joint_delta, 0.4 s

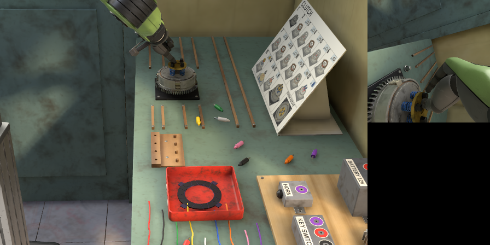R joints -30 52 94 -19 10, 378 -502 106, 25 -55 -80, 92 38 3, 6, tips 14 32 124, 16 62 125, 6 43 74, -10 41 66. Torso joints 918. Base. Camera -1148 -604 814, 85 3 -53, 5 -100 3

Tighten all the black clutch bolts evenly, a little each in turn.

R507495506473525494t503527490i504475490m500500497r500500497 B500500500
